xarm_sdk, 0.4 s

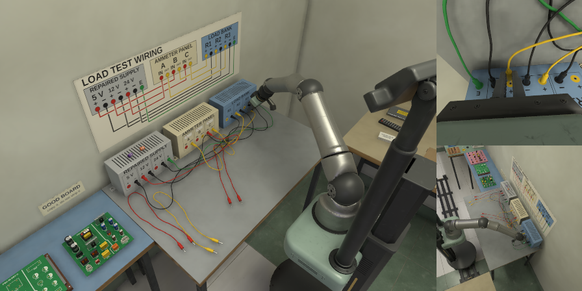R 715 -349 860, 50 0 -87, 0 100 0, 10. Base. Camera -112 799 1868, 51 -54 -67, -73 -68 -1
arm.set_servo_cartesian([715.4, -348.7, 860.4, 180.0, 30.1, 180.0])
arm.set_gripper_position(80)
base.move(0.0, 0.0, 0.0)

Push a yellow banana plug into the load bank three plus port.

arm.set_servo_cartesian([722.4, -349.5, 860.1, 180.0, 30.1, 180.1])
arm.set_gripper_position(0)
base.move(0.0, 0.1, 0.0)
